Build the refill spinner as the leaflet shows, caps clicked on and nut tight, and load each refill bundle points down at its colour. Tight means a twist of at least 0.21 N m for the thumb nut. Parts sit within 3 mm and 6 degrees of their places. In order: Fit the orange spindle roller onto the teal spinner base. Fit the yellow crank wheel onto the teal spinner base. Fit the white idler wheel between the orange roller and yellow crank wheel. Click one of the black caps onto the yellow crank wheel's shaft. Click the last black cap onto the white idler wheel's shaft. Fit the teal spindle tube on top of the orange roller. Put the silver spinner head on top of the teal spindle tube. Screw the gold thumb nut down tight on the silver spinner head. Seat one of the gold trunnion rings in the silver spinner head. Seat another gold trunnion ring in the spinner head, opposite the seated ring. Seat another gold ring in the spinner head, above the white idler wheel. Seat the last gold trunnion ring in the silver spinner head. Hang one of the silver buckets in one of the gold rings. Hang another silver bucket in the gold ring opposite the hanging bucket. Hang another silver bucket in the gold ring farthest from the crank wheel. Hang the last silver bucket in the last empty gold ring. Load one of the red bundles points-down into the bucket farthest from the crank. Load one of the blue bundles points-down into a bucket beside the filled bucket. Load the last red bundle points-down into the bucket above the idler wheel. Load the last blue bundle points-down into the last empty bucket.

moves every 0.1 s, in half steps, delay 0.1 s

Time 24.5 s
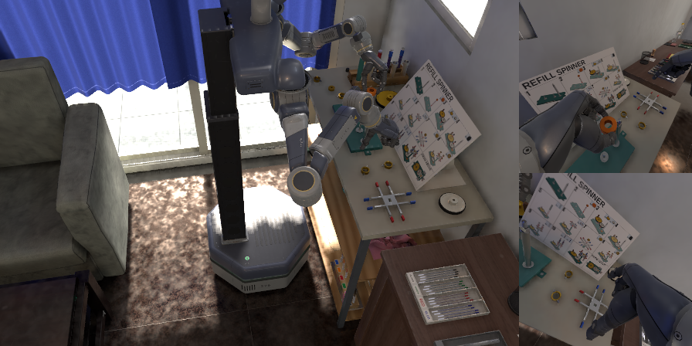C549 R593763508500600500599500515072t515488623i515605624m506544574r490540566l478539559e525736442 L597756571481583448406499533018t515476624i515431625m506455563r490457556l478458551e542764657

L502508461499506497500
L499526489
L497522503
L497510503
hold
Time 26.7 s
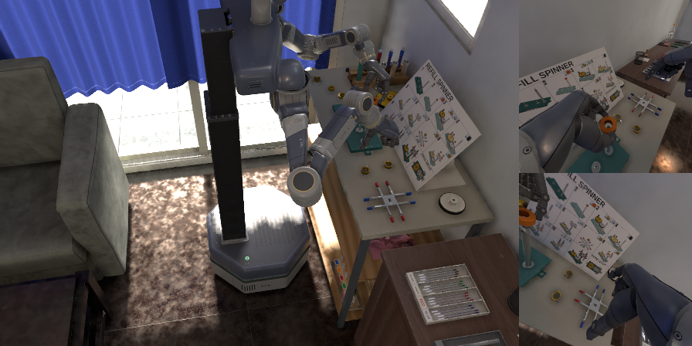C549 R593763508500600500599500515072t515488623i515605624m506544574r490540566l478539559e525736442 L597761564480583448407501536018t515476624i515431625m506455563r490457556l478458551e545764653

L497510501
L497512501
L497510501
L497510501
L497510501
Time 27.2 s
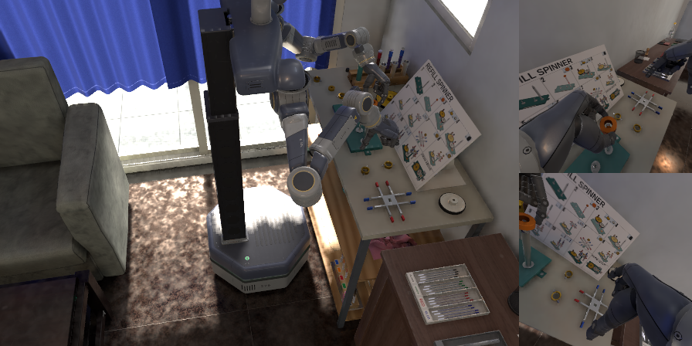C549 R593763508500600500599500515072t515488623i515605624m506544574r490540566l478539559e525736442 L597764564480583448407501536018t515476624i515431625m506455563r490457556l478458551e544766653

L497508501
L497508501
L497510501
L497510503
L497510503
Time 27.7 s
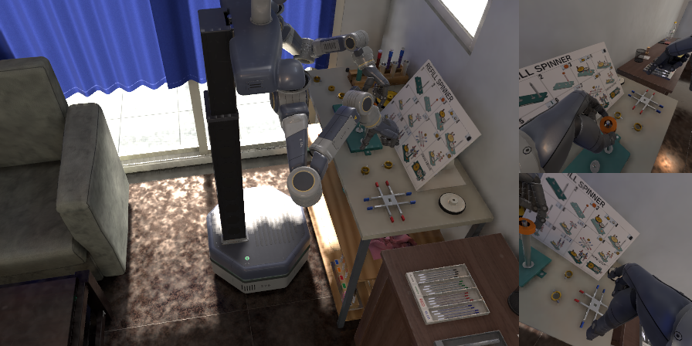C549 R593763508500600500599500515072t515488623i515605624m506544574r490540566l478539559e525736442 L597767564480583448407501536018t515476624i515431625m506455563r490457556l478458551e542768652

L497510501
L497508501
L497504501
hold
hold
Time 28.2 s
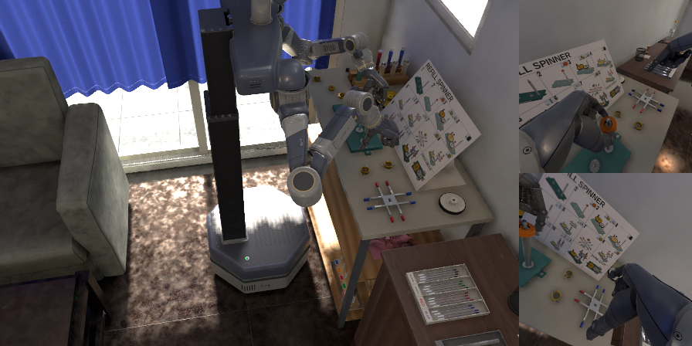C549 R593763508500600500599500515072t515488623i515605624m506544574r490540566l478539559e525736442 L597769564480583448407500536018t515476624i515431625m506455563r490457556l478458551e540769652

L497502501
L497518501
L497538501e481512500
L497554501
L499564504
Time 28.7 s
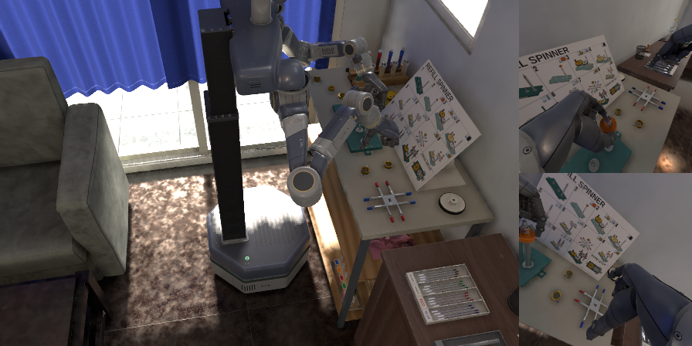C549 R593763508500600500599500515072t515488623i515605624m506544574r490540566l478539559e525736442 L597775564480583448407501536018t515476624i515431625m506455563r490457556l478458551e538771652

L497568501
L497568501
L497568501
L497568501
L497568501e473514491
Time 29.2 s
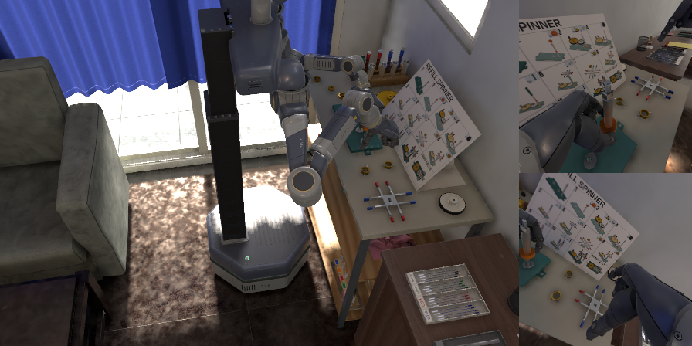C549 R593763508500600500599500515072t515488623i515605624m506544574r490540566l478539559e525736442 L597795564480583448407500536018t515476624i515431625m506455563r490457556l478458551e527779648

L497564501
L497552501
L497538501
L497520501
hold
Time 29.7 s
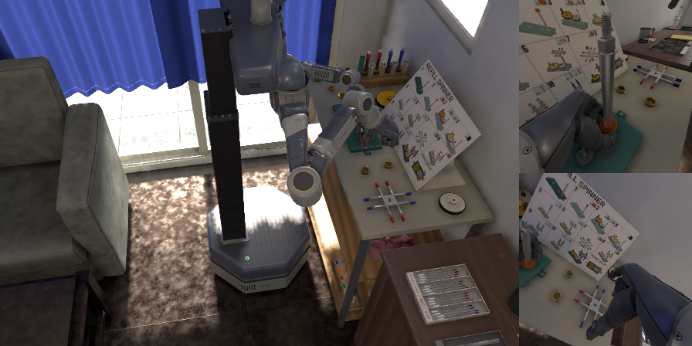C549 R593763508500600500599500515072t515488623i515605624m506544574r490540566l478539559e525736442 L597809564480583448407501536018t515476624i515431625m506455563r490457556l478458551e520783645

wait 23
Lt501484496i502517495
L499498504t500494499i500506499
Lt500501500i500499500
L500494506t500502500i500498500
L502480513t500503500i500497500
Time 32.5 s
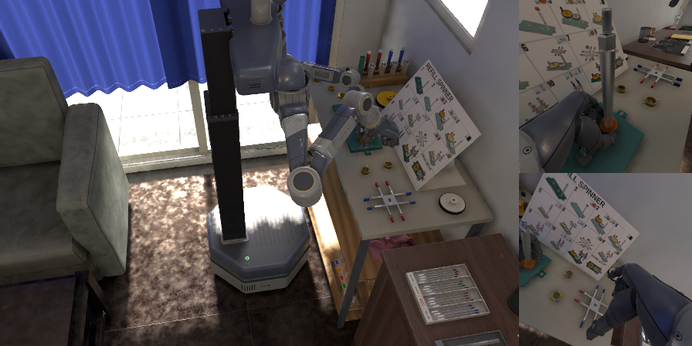C549 R593763508500600500599500515072t515488623i515605624m506544574r490540566l478539559e525736442 L597809564480583448407501536020t516477624i515430625m506455563r490457556l478458551e520783645

L507464525502500501500t500504500i500497500
L512456548504500499500t500506500i500495500m500501505r500501502l500501501
L517454566509500497500t500504500m500500506r500502506l501502505
L517466585514500494500m500500506r500502504l500502504e508476540
L519482597519500493500i500499500m500500506r500503504l501502506
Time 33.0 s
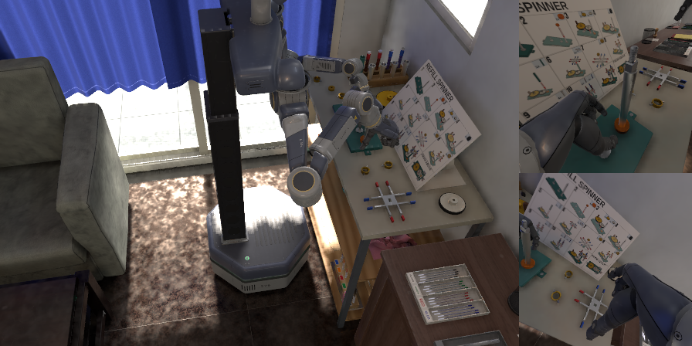C549 R593763508500600500599500515072t515488623i515605624m506544574r490540566l478539559e525736442 L600800574481585451407500536028t515483624i515424625m506456567r490458558l478459552e523780650

L522490602521500492500m500501505r500502504
L527490599524500491500l501500504
L537490594524500491500m500500502l500500502
L549488589524500491500r500499502e528460538
L560488582524502491500
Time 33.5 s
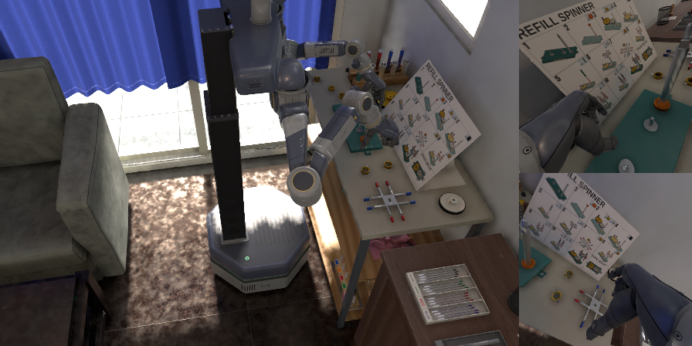C549 R593763508500600500599500515072t515488623i515605624m506544574r490540566l478539559e525736442 L608797602489595470407500536029t515484624i515423625m506457574r490461564l479461559e523773660

L568490575524500491500
L575490568524500491500
L577494562522500490500
L566516551520500492500
L547540538517498493500e523486493
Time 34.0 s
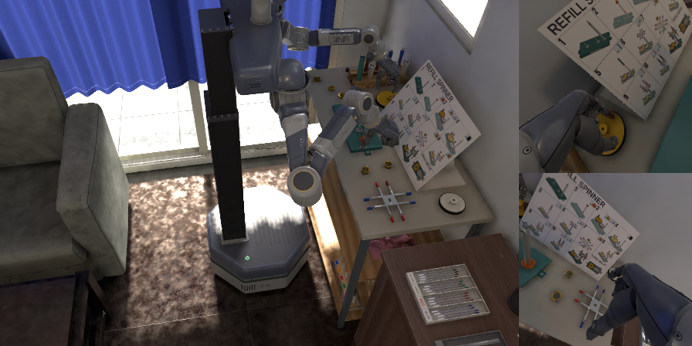C549 R593763508500600500599500515072t515488623i515605624m506544574r490540566l478539559e525736442 L628795623496600491407499536029t515484624i515423625m506456574r490460566l478461559e536761666

L525548521510498495500e508500494
L506542506506500496500
L496526501
hold
hold
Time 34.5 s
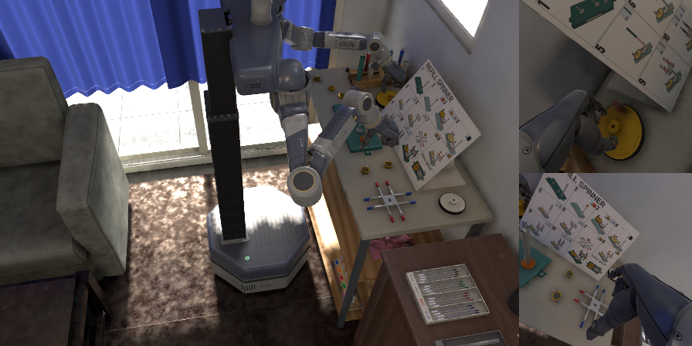C549 R593763508500600500599500515072t515488623i515605624m506544574r490540566l478539559e525737442 L635805629500600500407500536029t515484624i515423625m506456574r490460566l478461559e538761664

hold
hold
hold
L498498499
hold
hold
L498500499
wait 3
L500512500t500495500i500505500
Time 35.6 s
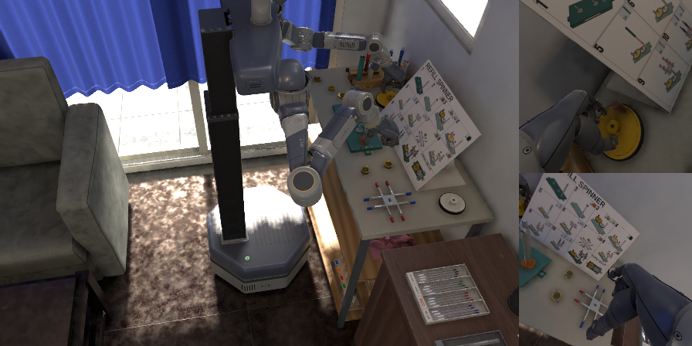C549 R593763508500600500599500515072t515488623i515605624m506544574r490540566l478539559e525737442 L635805629500600500407500536029t515484624i515423625m506456574r490460566l478461559e538761664

L501524498500498500500
L501524498i500505500
L500516500t499496500i500505500
Lt499496500i500505500
Lt500496500i500505500
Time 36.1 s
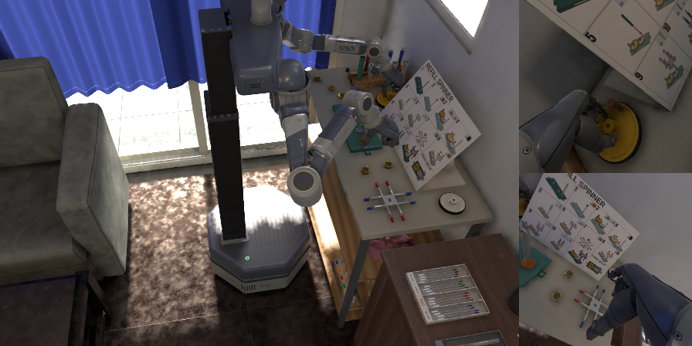C549 R593763508500600500599500515072t515488623i515605624m506544574r490540566l478539559e525737442 L636810629500600500406499535020t515478624i515430625m506456574r490460566l478461559e538763662

Lt500496500i500505500
Lt500501500i500505500
L498500499i500505500
Lt500495499i500504499
Lt501487497i502510496m500500498r500500498l501500498
Lt501483496i502513495m500500497r500500497
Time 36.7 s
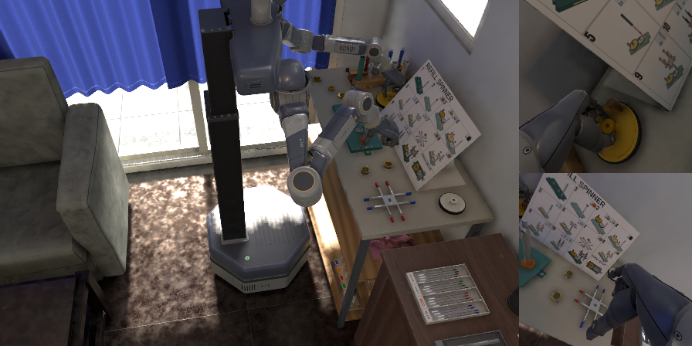C549 R593763508500600500599500515072t515488623i515605624m506544574r490540566l478539559e525737442 L636810628500600500406500535016t515477624i515436626m506456574r490460566l478461559e538763662

L497498501m500500497l501499497
Li502513496m500500497r500500497
Lm500500497r500500497l501500498
Li502514496m500500497l500500498
L498496499t501484496m500500497r500500497l500500498
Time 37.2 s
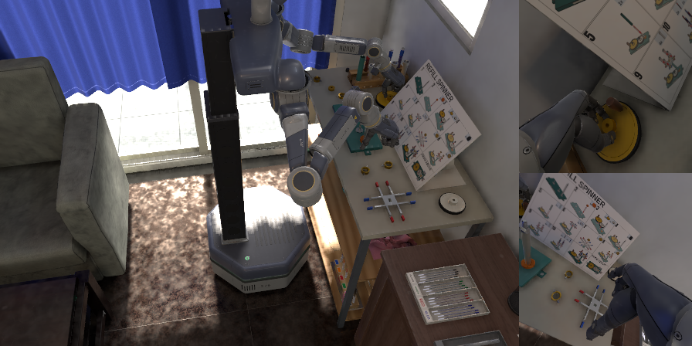C549 R593763508500600500599500515072t515488623i515605624m506544574r490540566l478539559e525737442 L636811629500600500406500535013t515474624i516437625m507456569r490460561l479460556e538763662

L498482499i502515495m500500497l500500498
L494464500498498499500t502484496m500500497r500499497l500499498
L472452502498494499500i503516495m500500497l500499498
L448450500500488500500t502482495i503517494m500500497l500499498
L425456499500482500500t502480495i503518494m500499498r499499499e450514518
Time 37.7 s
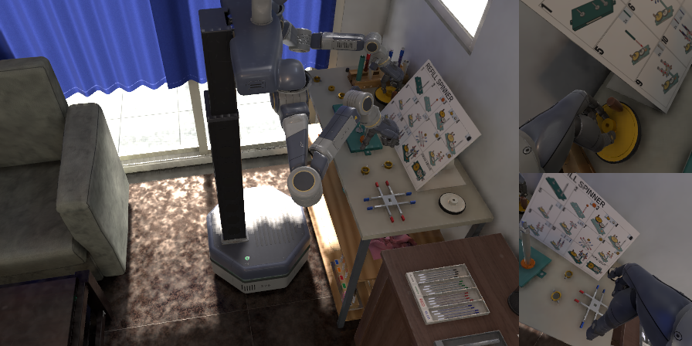C549 R593763508500600500599500515072t515488623i515605624m506544574r490540566l478539559e525737442 L632803628500600500405500532013t515474624i516437625m507456565r490459557l478459552e536763664

L411462497500478500500m500499498l500499499e439522512
L408464487500476500500r500499499e442528502
L411464476499476502500r500498499
L418464461499476502500
L425466446501474503500
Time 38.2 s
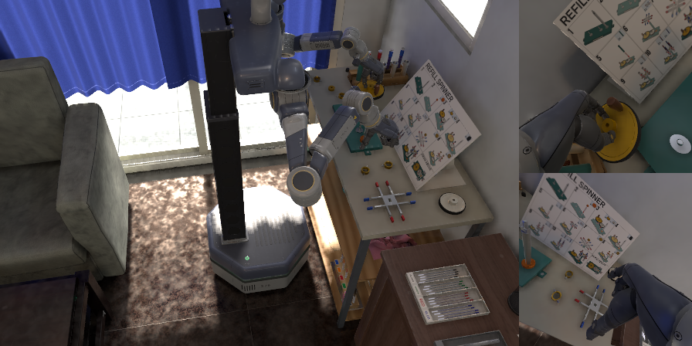C549 R593763508500600500599500515072t515488623i515605624m506544574r490540566l478539559e525736442 L609792624501600500401501511013t515473624i515436625m507455562r490457556l478458551e521770666

L433466434501474503500
L439470428499478502500
L451494438499480502500e524510472
L463524452501484503500e507514473
L478536472502490501500e490518480
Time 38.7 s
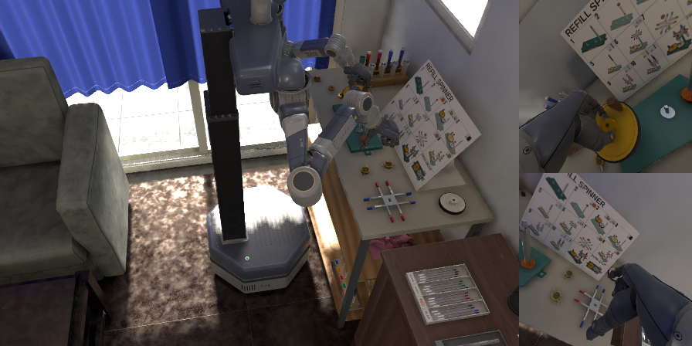C549 R593763508500600500599500515072t515488623i515605624m506544574r490540566l478539559e525736442 L593788607500600500401500489013t515473624i515436625m507455562r490457556l478458551e523775658

L491534489500494500500e483514488
L496520499
L497506501
hold
hold
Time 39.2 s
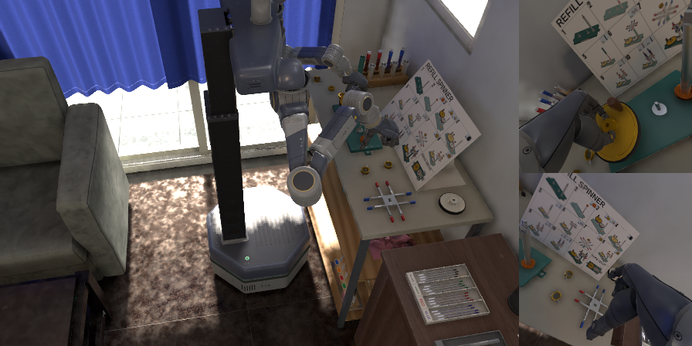C549 R593763508500600500599500515072t515488623i515605624m506544574r490540566l478539559e525736442 L591794605500600500401500485013t515473624i515436625m507455562r490457556l478458551e520778655

L497498501
hold
hold
hold
hold
hold
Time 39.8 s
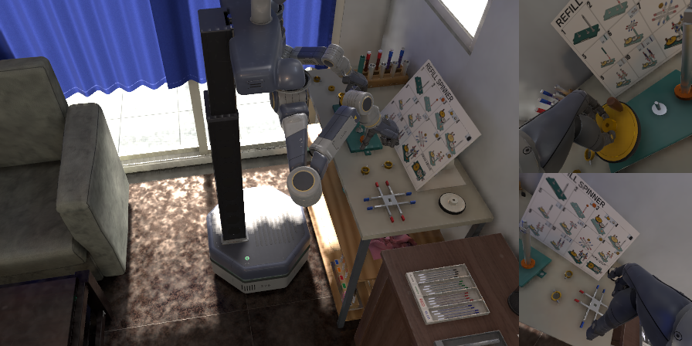C549 R593763508500600500599500515072t515488623i515605624m506544574r490540566l478539559e525736442 L591794605500600500401500485013t515473624i515436625m507455562r490457556l478458551e519778655

L497500501498500499500
L497504501496500499500
L497506501496500499500
L497508501
L497510501
L497510501
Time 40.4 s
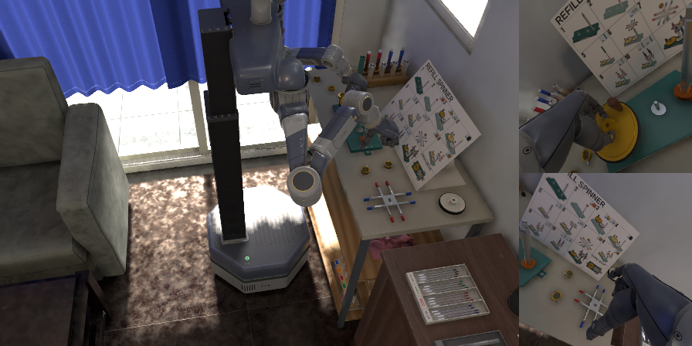C549 R593763508500600500599500515072t515488623i515605624m506544574r490540566l478539559e525736442 L591796605500600498401500485013t515473624i515436625m507455562r490457556l478458551e517779655

L498508499
L498508499
L497510501
L497510501
L497510501
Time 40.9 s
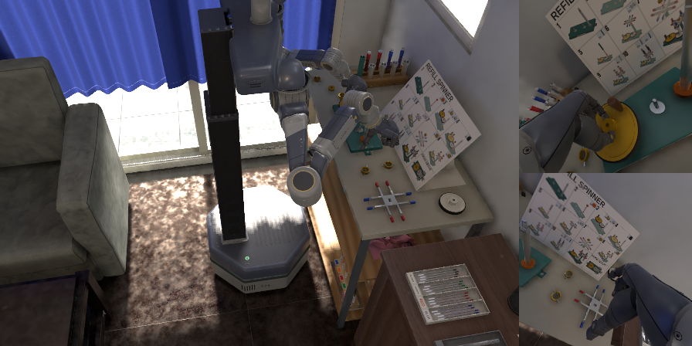C549 R593763508500600500599500515072t515488623i515605624m506544574r490540566l478539559e525736442 L591799605500600498401500485013t515473624i515436625m507455562r490457556l478458551e515779654

L497508501
L497508501
L497510501
L497510501
L497508501
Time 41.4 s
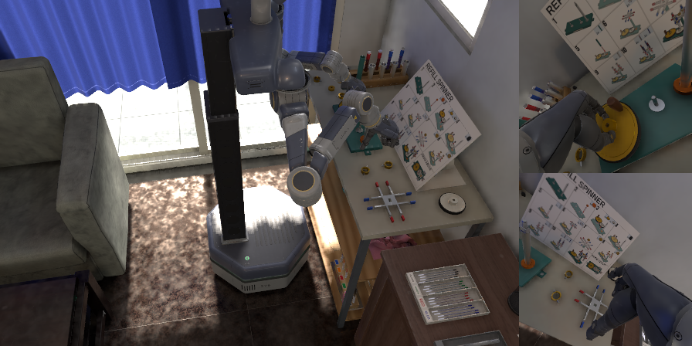C549 R593763508500600500599500515072t515488623i515605624m506544574r490540566l478539559e525736442 L591802605500600498401500485013t515473624i515436625m507455562r490457556l478458551e513780654

L497508501
L497510501
L498510499
L498508499
L497506501
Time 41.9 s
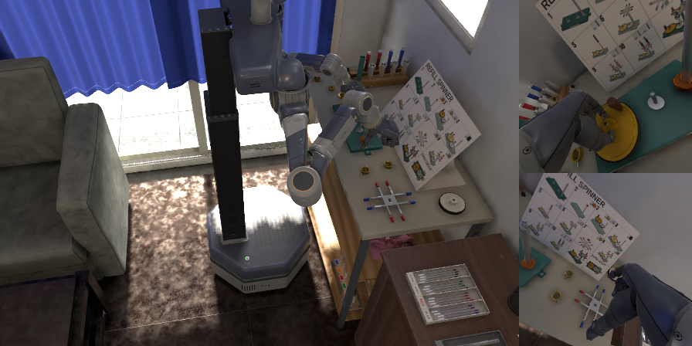C549 R593763508500600500599500515072t515488623i515605624m506544574r490540566l478539559e525736442 L591805605500600498401500485013t515473624i515436625m507455562r490457556l478458551e511781653

hold
L497498501
hold
hold
hold
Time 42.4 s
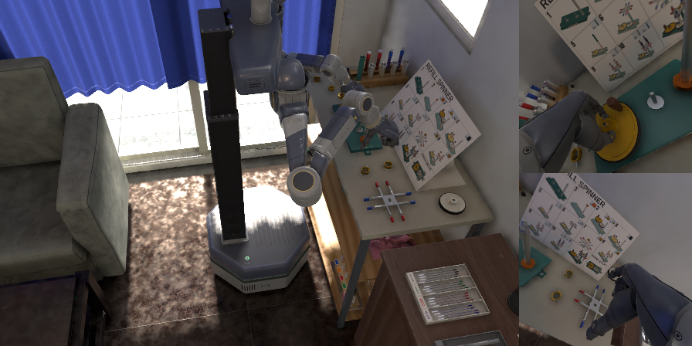C549 R593763508500600500599500515072t515488623i515605624m506544574r490540566l478539559e525736442 L591805605500600498401500485013t515473624i515436625m507455562r490457556l478458551e510781653

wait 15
Lt502486496i502513496
L499498502t500496499i500504499
L499496502t500501500i500499500
L497494501t500502500i500498500
L501480498t500503500i500497500
L506468496t500504500i500496500m500500501
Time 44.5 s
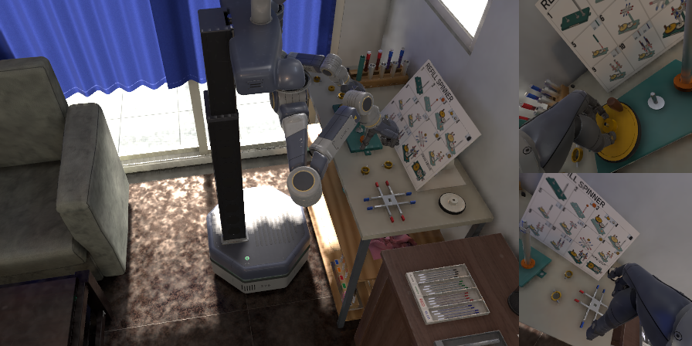C549 R593763508500600500599500515072t515488623i515605624m506544574r490540566l478539559e525736442 L591804605500600498401500485016t515476624i515434625m507455562r490457556l478458551e511781653

L514468488i500494500m500501505r500500503l500500503
L521474480i500496500m500501506r500501504l500501504
L507486471m500500506r500502507l501502506
L486496466m499500506r500501504l501501503
L469498467m499501505r500500503l500500502
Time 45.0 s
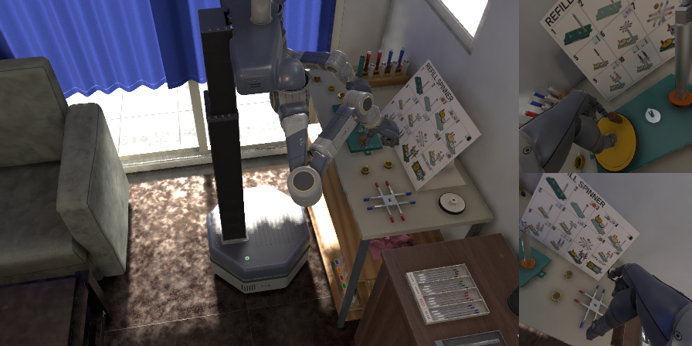C549 R593763508500600500599500515072t515488623i515605624m506544574r490540566l478539559e525736442 L594798599500600498401500485022t515479624i515428625m507456569r490459562l478460556e521779652

L457498471r500500502l500500502e489508488
L449500482m500500502r500500502e477510495
L447500495e465510499
L448500511t500499500r500501501e456506511
L452500525r500501501l500501501
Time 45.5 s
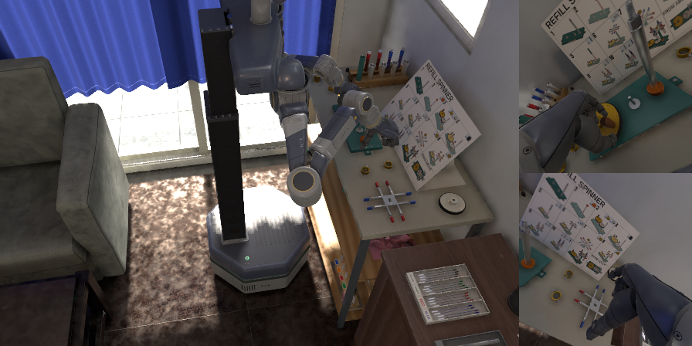C549 R593763508500600500599500515072t515488623i515605624m506544574r490540566l478539559e524736442 L582798594501600498401500485022t515479625i515427625m506457574r490459565l478460559e516782649

L461500536
L471500545l501501501
L485500552r500500501
L498500552
L507500544
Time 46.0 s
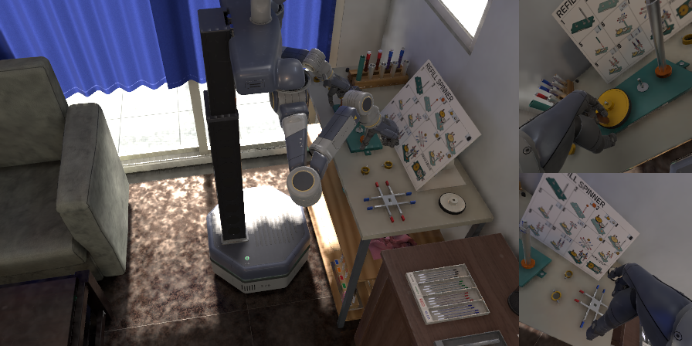C549 R593763508500600500599500515072t515488623i515605624m506544574r490540566l478539559e525736442 L574798605501600498401500485022t515478625i515427625m506456574r490460566l479461560e504777660

L514498534
L515498524
L512500516
L506500508
hold
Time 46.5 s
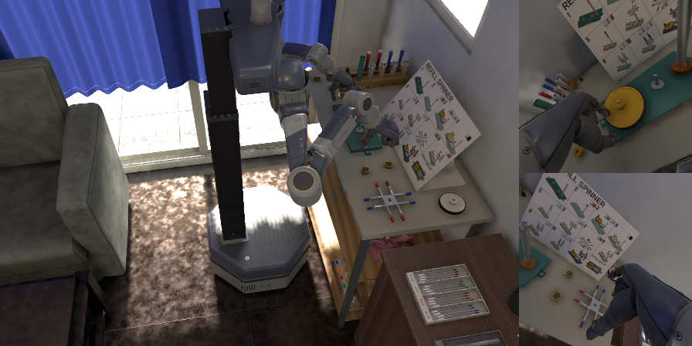C549 R593763508500600500599500515072t515488623i515605624m506544574r490540566l478539559e525736442 L578798613500600498401500485021t515478625i515428625m506456574r490460566l479461560e501774664

hold
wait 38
R514506496498500499500t500504501i500490502 L494480498t500498500i500501500
R535516490t500512502i500483502 L497462497502504501500t500499500
R555526484496500499500i500484501 L524458512506514500500
R572534479494500498500t500512500i500489500 L552464527512524502500
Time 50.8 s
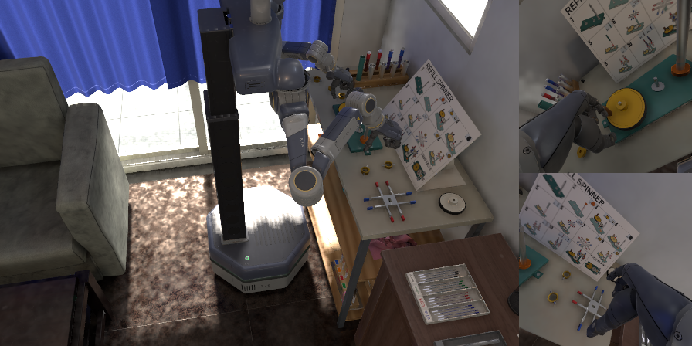C549 R597764507500600499599500515062t515493624i515596626m506544574r490540566l478539559e526737443 L578794612500600498401500486020t515477624i515428625m506456574r490460566l479461560e504775664

R581540476492500499500t500509500i500489500e541504509 L567474534515530500500
R586542475490500499500t500509499i500490500e545500510 L568480537515532499500
R588540476490500497500t500511500i500496500e548500513 L564484537516534497500
R586540473489500494500t500510500i500497500 L562484537514534496500
R586540473489500496500t500508500i501489499m500500499r500501499 L560486534514532496500
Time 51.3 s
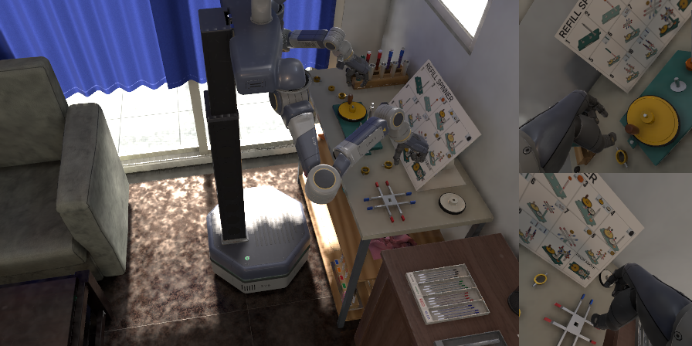C549 R620776500500600492599501515037t515509624i515579626m506544574r490540566l478539559e538738446 L595787622501599512401499514020t515477624i515428625m506456574r490460566l479461560e517765672

R588542474489500496500t499500500i500498500m500500499r500501500 L557486533514532494500e526458525
R590542474489500496500t500505499i500495499 L557488533515532492500e520460523
R588542474490500497500t500501500i499505500m500500501 L557488533513532492500
R588542474490500497500t500501500e556500535 L556488535513532492500
R586542475491500495500e555500539 L556486535514532490500
